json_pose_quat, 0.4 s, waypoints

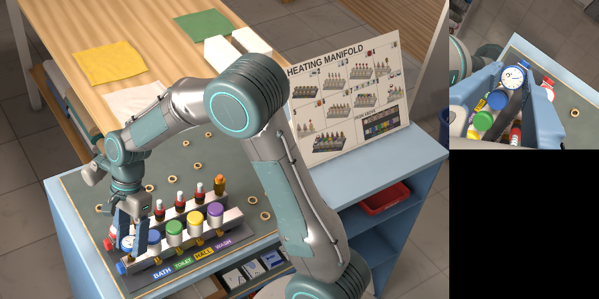R 412 251 105, -22 21 -95, 93 32 -14, 37. Base. Camera -330 502 1172, 59 -40 -70, -52 -85 5
{"arm": {"position": [0.412, 0.251, 0.105], "rotation": [0.151, -0.581, -0.800, -0.020], "gripper": 0.037}, "base": [0.000, 0.000, 0.000]}

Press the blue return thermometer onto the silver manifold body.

{"arm": {"position": [0.413, 0.251, 0.083], "rotation": [0.151, -0.581, -0.800, -0.021], "gripper": 0.032}}
